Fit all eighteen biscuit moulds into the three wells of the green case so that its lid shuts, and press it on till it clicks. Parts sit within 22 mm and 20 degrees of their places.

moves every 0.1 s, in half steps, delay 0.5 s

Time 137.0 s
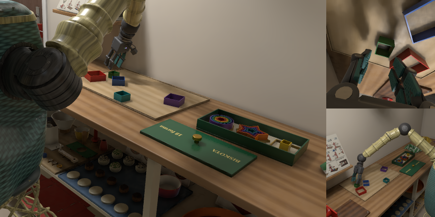C521 R447613668465590526440500420053e483494556

R500500500500500500483
hold
hold
hold
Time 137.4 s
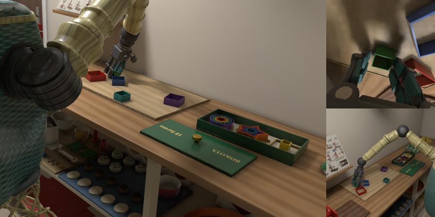C521 R447620668465590526440500420053e483497558

R500500500500500500494
R500500500
hold
hold
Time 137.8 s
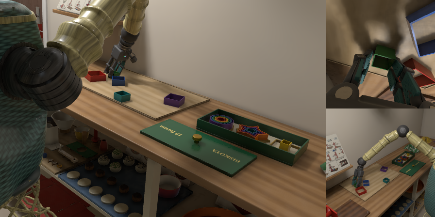C521 R447620668465590527440500420039e483497558

R500484500
R500466500e501484487
R499448499e501476482
R500440497
R514450485
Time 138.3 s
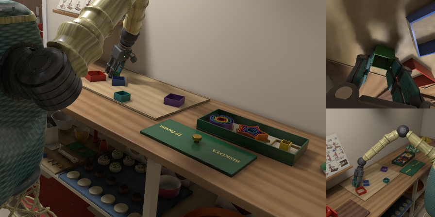C521 R447620669465590526440500420039e483497558

R532468469
R552482451
R569490436
R577492427e563478439
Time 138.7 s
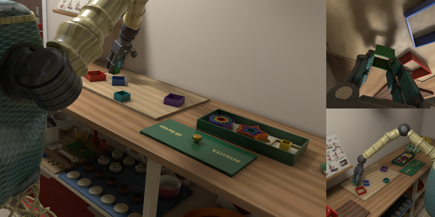C521 R447612668465590527440501420039e483494555

R580494424e563480436
R580494424e559482435
R577496424e555484433
R577496424e552486434
